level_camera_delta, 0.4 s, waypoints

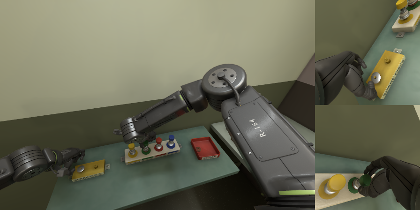R -55 474 379, 0 100 -1, 40 1 92, 32, tips 13 17 104, 20 62 105, 5 62 105, -8 34 55, -18 33 50. L -329 500 287, 0 100 0, -14 0 -99, 23, tips 13 -14 90, 14 -64 92, 5 -37 62, -8 -34 55, -18 -33 50. Base. Camera 1317, 0 56 83, 100 0 0

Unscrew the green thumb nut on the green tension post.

R499496500502567499489t500504500i500492500m500494500r500500499l500500499 L500500500500500500501t500501500i500500500m500500499r500500500l500500500 B500500500
